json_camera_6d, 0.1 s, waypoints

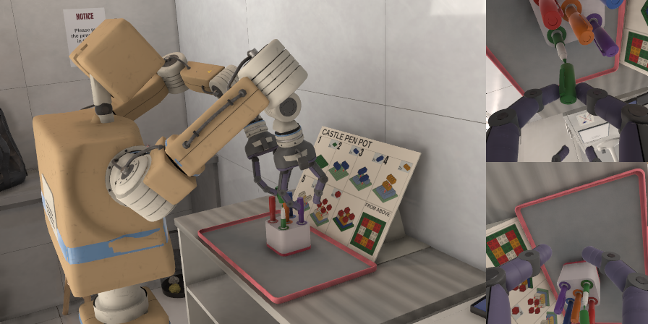R 143 89 1223, 26 89 36, -95 30 -4, 29, tips 0 -23 146, 0 23 146. L 91 67 1381, 35 93 -9, 92 -33 19, 11, tips 0 15 146, 0 -13 146. Base. Camera 1439, -7 -96 -27
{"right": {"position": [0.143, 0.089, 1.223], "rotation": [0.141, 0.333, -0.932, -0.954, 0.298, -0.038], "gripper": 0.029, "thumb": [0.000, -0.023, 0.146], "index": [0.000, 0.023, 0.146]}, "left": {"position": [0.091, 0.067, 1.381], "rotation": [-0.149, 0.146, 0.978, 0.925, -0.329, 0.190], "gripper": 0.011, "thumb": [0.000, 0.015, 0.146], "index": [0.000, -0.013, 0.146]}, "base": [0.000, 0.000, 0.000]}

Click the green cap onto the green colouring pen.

{"right": {"position": [0.143, 0.089, 1.223], "rotation": [0.144, 0.336, -0.931, -0.955, 0.293, -0.041], "gripper": 0.030, "thumb": [0.000, -0.024, 0.145], "index": [0.000, 0.023, 0.146]}, "left": {"position": [0.090, 0.077, 1.383], "rotation": [-0.149, 0.145, 0.978, 0.925, -0.329, 0.190], "gripper": 0.000, "thumb": [0.000, 0.007, 0.143], "index": [0.000, -0.001, 0.141]}, "base": [0.000, 0.000, 0.000]}
